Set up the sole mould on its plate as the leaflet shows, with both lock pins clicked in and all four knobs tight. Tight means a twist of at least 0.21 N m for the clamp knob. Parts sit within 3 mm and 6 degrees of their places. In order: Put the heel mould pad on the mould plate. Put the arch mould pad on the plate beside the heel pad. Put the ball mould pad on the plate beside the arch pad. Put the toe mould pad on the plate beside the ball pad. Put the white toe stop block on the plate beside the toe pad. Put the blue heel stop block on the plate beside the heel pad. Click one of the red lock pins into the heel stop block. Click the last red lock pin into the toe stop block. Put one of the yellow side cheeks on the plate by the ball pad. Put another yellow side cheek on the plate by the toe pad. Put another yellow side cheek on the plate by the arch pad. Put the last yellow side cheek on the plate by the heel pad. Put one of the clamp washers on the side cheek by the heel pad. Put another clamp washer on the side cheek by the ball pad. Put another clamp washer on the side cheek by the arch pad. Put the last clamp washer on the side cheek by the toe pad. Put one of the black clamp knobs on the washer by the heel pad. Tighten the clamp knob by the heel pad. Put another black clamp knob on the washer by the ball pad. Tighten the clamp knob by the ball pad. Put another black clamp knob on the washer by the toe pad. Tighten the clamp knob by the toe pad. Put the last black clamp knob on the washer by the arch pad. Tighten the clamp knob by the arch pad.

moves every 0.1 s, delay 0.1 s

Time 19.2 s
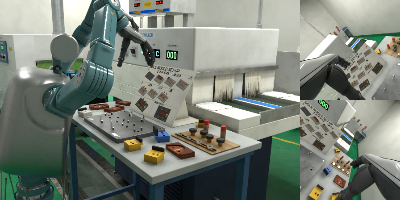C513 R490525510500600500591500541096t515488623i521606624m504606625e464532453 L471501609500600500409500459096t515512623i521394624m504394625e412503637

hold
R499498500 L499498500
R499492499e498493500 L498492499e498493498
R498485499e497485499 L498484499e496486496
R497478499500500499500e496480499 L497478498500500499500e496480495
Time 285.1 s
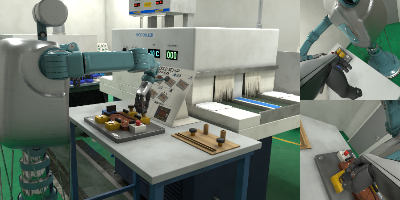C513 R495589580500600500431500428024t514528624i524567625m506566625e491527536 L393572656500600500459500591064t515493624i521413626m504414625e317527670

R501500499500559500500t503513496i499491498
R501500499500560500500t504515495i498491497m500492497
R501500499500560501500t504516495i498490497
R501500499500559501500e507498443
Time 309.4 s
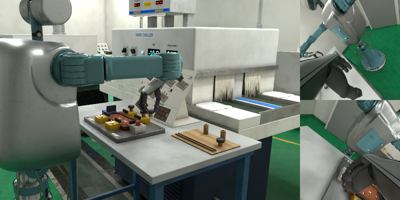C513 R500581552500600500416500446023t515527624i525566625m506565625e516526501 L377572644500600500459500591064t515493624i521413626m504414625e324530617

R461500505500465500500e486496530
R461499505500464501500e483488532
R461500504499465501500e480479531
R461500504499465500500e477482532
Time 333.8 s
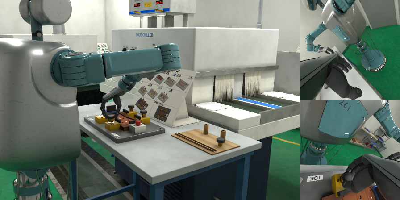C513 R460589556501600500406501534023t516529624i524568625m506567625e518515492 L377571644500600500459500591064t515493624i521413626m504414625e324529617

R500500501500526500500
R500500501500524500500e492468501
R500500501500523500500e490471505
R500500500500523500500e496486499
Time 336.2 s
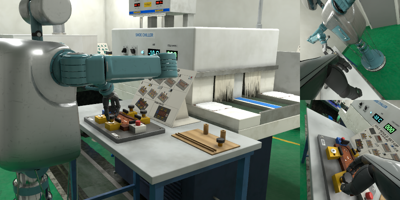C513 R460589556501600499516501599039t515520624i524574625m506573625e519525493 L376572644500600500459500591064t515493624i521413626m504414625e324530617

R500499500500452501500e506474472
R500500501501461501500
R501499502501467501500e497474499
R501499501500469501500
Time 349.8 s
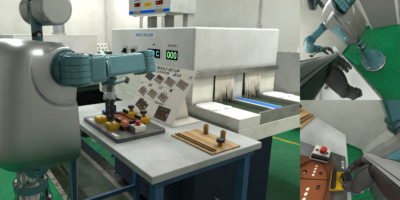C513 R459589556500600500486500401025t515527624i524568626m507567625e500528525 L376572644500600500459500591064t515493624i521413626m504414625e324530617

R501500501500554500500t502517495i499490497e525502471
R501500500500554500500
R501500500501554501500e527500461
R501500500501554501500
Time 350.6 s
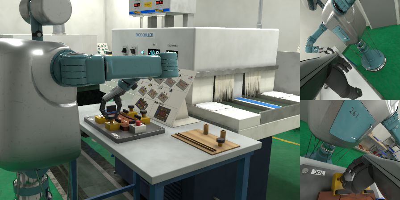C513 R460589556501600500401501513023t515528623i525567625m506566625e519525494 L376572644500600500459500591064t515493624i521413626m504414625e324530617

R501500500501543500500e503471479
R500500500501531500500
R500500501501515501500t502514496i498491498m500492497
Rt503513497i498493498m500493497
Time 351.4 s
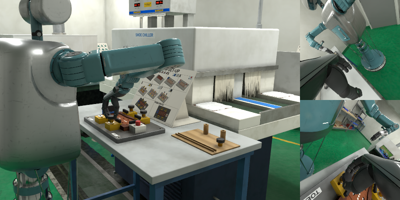C513 R460589556500600500422500563023t513527624i525566625m506566625e520516489 L376572644500600500459500591064t515493624i521413626m504414625e324530617

R501500500500512500500t506527491i497487496m499487495
R501501500500525500500t507534486i497483494m499484493e500497495
R500501500500531500500t507535485i496481493m499482492
R500501500500533500500i496480493
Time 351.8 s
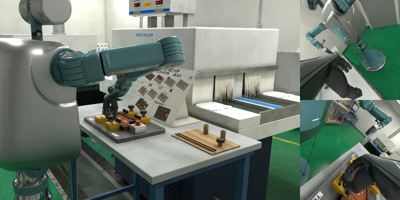C513 R460589556500600500443501582022t512529624i525566625m506565625e520516487 L376572644500600500459500591064t515493624i521413626m504414625e324530617

R500501500500534500500t509535485m499482492
R501500501500534500500
R501500501500534500500
R502500501501534500500
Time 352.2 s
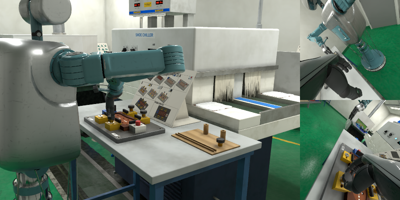C513 R459589556500600499487501599021t509529623i524565625m505565625e520523489 L376572644500600500459500591064t515493624i521413626m504414625e324530617

R502500500501534500500t514535484
R502500500500533499500
R502500500500522499500e492504523
R503500500500510499500t518535485i497483494m500481492
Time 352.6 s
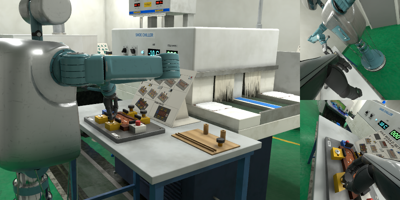C513 R459589556500600500527500596020t506529623i524563625m505566625e517528499 L376572645500600500459500591064t515493624i521413626m504414625e324530617

hold
Rt521536484
Rt516529489i497487495m500484493
Rt507512498i498495499m500494498
Rt499500500i499500500m500501500
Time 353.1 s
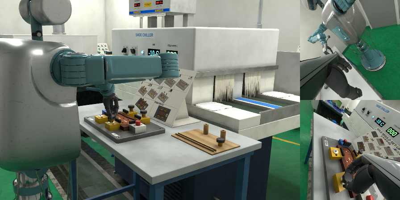C513 R459589556500600501529499596020t506529623i525563625m506566625e517527499 L376572644500600500459500591064t515493624i521413626m504414625e324530617

Rt499499500i499501500
Rt500499500i499502500m499502500
Rt500498499i500502499m500503500
Rt501495499i500504499m500506500
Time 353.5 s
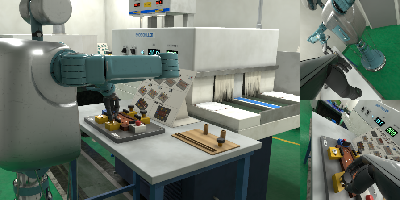C513 R460589556500600501530499595026t506526623i525566625m505568625e517527499 L376572644500600500459500591064t515493624i521413626m504414625e324530617

Rt505489500i500511500m501510500
Rt507491501i499511500m501508500
Rt507495501i499506500m501504500
R500499500i499502500
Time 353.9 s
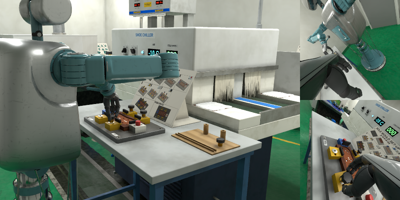C513 R460589556501600500530500595045t512517624i524577625m506577625e517527499 L376572644500600500459500591064t515493624i521413626m504414625e324530617

R505495499t503500501
R512490497
R525490494500501500500
R537493491500503500500
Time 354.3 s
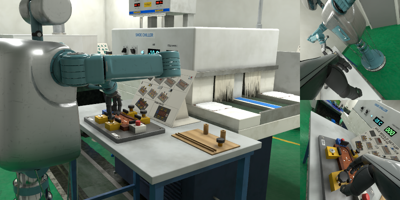C513 R465586555501600500530500595045t515517625i524577625m507577625e519525492 L376572645500600500459500591064t515493624i521413626m504414625e324530617

R546497489499504501500
R550499489500505500500e506496448
R551500489500506500500e502497452
R551500488500506500500e499498455
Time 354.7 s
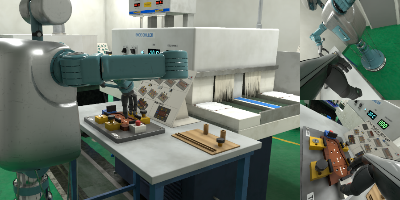C513 R486585550500600500537500593044t515517625i524577625m507577625e522524471 L376572644500600500459500591064t515493624i521413626m504414625e324530617

R552500488500506500500
R552500488500506500500
R551500488500506500500
R550500488500505499500
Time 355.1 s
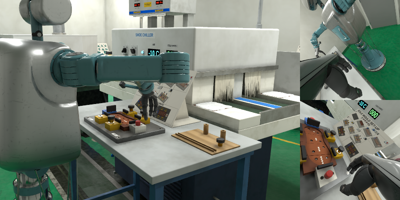C513 R508585546499600500545500589044t515517625i524577625m507577625e521524455 L376572644500600500459500591064t515493624i521413626m504414625e324530617

R550499486500505499500
R550499484500506500500
R549500482500506500500
R548501480500506499500
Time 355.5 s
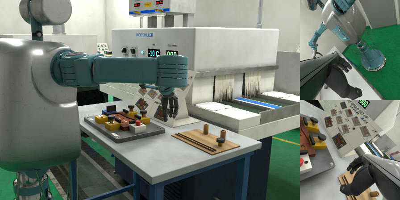C513 R529585540499600500552500585044t515517625i524577625m507577625e518525446 L376572644500600500459500591064t515493624i521413626m504414625e324530617

R548500478500506499500e495498487
R547500476500506500500
R546500476500506500500
R546501475500506500500
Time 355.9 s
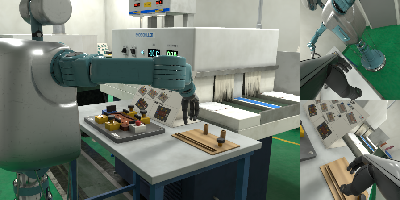C513 R549585530499600500559500581044t515517625i524577625m507577625e516525441 L376572644500600500459500591064t515493624i521413626m504414625e324530617

R547501475500505499500
R546502476500505499500
R540506479500504499500
R533510483
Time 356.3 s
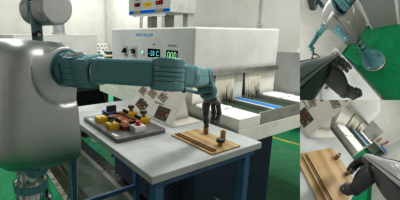C513 R568587521500600500565500576044t515517625i524577625m507577625e516526441 L376572644500600500459500591064t515493624i521413626m504414625e324530617

R521514489
R509515495500501500500
R502510499
hold
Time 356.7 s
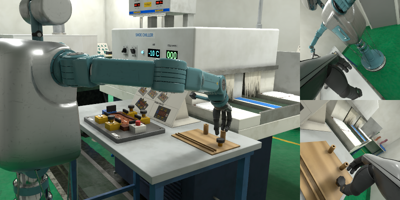C513 R574592518500600500565500576044t515517625i524577625m507577625e517528442 L376572644500600500459500591064t515493624i521413626m504414625e324530617

hold
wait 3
R500499500
hold
hold
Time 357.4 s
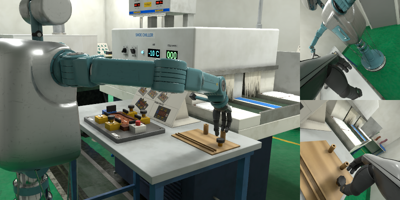C513 R574592518500600500565500576044t515517625i524577625m507577625e517527442 L376572644500600500459500591064t515493624i521413626m504414625e324530617

hold
R500503500
R500507500
R500512500
R500514500
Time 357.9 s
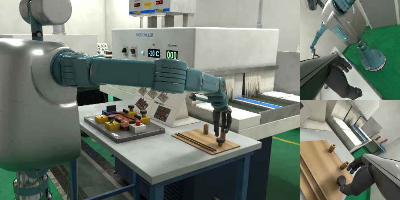C513 R574594518500600500565500576044t515517625i524577625m507577625e517528443 L376572644500600500459500591064t515493624i521413626m504414625e324530617

R500515500
R500513500t500503500i500498500m500497500e501499503
R500510499t500509500i500492500m500492500
R500505500t500512500i500489500m500488500
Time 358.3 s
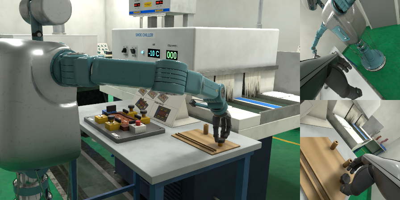C513 R574600518500600500565500576042t515518625i524576625m507575625e518528444 L376572644500600500459500591064t515493624i521413626m504414625e324530617

Rt500504500i500495500m500496500
R500501500t501506499i500498500m500497499
Rt501512497i499496499m500495498
Rt502519494i499492498m499491497
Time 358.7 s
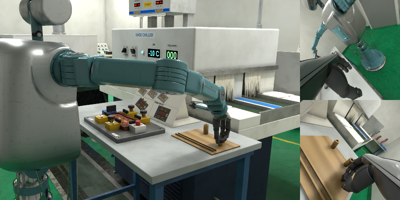C513 R574601518500600500565500576027t515526624i524569625m507568625e518529444 L376572644500600500459500591064t515493624i521413626m504414625e324530617

hold
Rt501517495i499491498m499490497
R500498500t500510498i499494499m500492498
R500490500
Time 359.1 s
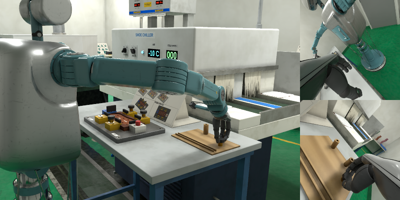C513 R574601518500600500565500576023t516529624i524568625m506567625e518529444 L376572644500600500459500591064t515493624i521413626m504414625e324530617

R500479500t500511497m500493498
R498466501500499500500m500494498
R494458503500498500500
R480464510500491500500
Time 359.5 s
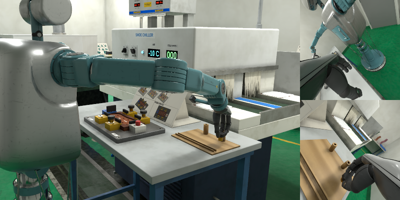C513 R573590518500600500565500576024t515528624i523567625m506567625e517526441 L376572644500600500459500591064t515493624i521413626m504414625e324530617

R466475518500482500500
R459487521499473500500t500513497
R458494522499467500500t500515496i500493498m500492497
R458499522500464501500t500517495
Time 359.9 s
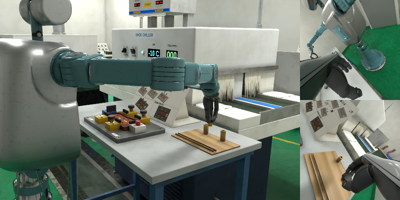C513 R559581525501600499540500592024t515528624i523567625m506567625e516525440 L376572644500600500459500591064t515493624i521413626m504414625e324530617

R458501521500463501500t500518495i499492498m500491497e505496511
R458501521500463501500
R458500522500463501500
R458501521500463501500
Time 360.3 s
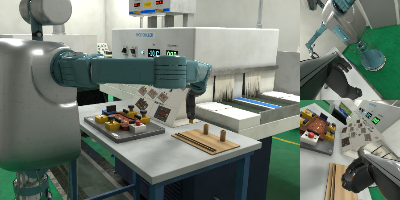C513 R541580533501600499487501599023t514528624i524567625m506567625e518524446 L376572644500600500459500591064t515493624i521413626m504414625e324530617

R459501521501463501500
R459500521500463501500
R459500521500464500500
R459500521500464500500t501511497i499495499m500493498e506498538
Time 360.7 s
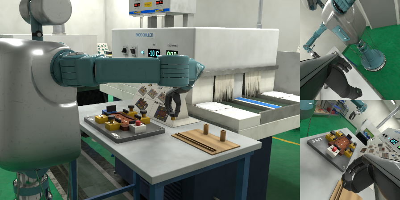C513 R524580542501600500438500578023t514528624i524567625m506567625e522525459 L376572644499600500459500591064t515493624i521413626m504414625e324530617

R459501521500464500500e504496541
R459500521500464500500m500493497
R459500521500464501500t501513496i499494498m500492497
R459500521500464501500t501515496i499493498m500491497
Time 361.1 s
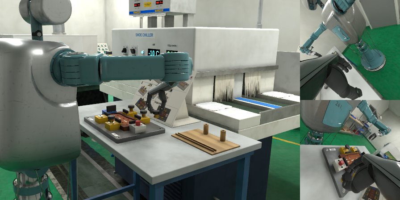C513 R506581550501600500407500536024t515528624i523567625m506567625e522525478 L376572644500600500459500591064t515493624i521413626m504414625e324530617

R459500521500464500500t501518495i499492498m500491497
R459500521500464500500m499491496e487499555
R459500521500464500500e483497554
R459500521500464500500t501517495e478499554
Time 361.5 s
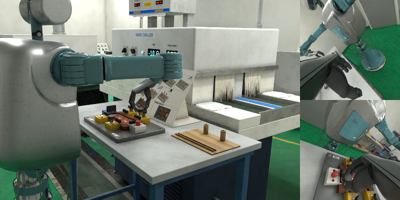C513 R488581559500600500401500483023t515528624i523567625m506567625e517525500 L376572644499600500459500591064t515493624i521413626m504414625e324530617

R459500521500465499500e473501553
R459499521500465499500e467500552
R459500520500464500500e462500550
R459500520500464500500e458501547
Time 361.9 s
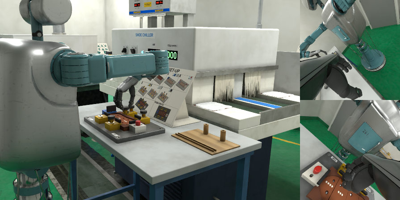C513 R471580567500600500424500435023t515528624i523567625m506567625e503525522 L376572644500600500459500591064t515493624i521413626m504414625e324530617

R458501521500465500500e453500544
R456501522500469500500e449500539
R456501522501475500500e448501534
R464503518501484499500t500514496i499493498m500492497e457502523
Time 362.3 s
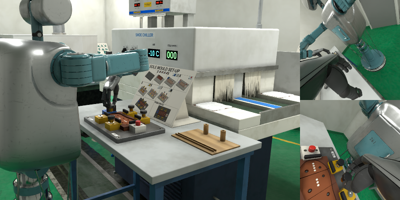C513 R452581576499600500463499407023t515528624i523567625m506567625e481526538 L376572645500600500459500591064t515493624i521413626m504414625e324530617

R474505513501493499500t500512497i500494499m501493498
R486506507500498500500t500511497i500495499m501494498
R494507503
R498507501
